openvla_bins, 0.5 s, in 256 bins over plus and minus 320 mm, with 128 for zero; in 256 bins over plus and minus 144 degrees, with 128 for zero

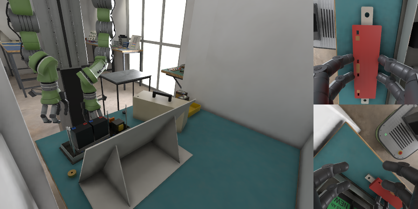R -461 65 699, -7 89 45, -9 -46 89, 54, tips 18 -35 135, 18 35 135, -18 35 135, -18 -35 135. L -342 97 811, -7 89 45, 77 34 -54, 39, tips 18 27 146, 18 -27 146, -18 -27 146, -18 28 146. Base. Camera 494, 7 -89 -45

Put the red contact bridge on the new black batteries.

128 128 128 128 128 128 109 128 128 128 128 128 128 128 128 128 128 128 128 128 126 127 128 128 128 48 128 128 128 128 128 128 128 128 128 128 128 128 128 128 128
